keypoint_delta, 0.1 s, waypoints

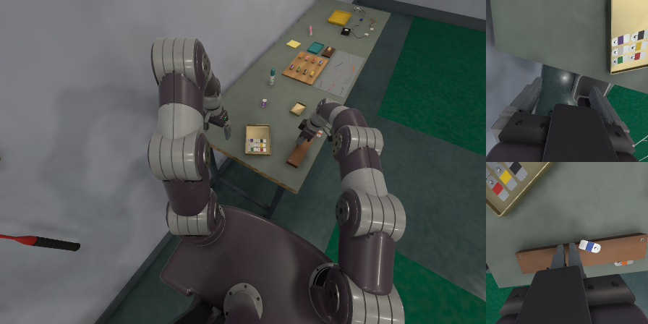R 266 698 526, -17 98 11, 52 -1 85, 11. L -111 627 518, 0 100 0, 89 0 -45, 94. Camera 745, 0 86 51, 100 0 0

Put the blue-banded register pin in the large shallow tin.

R492498507534506499518500505 L500500499500500501500500501
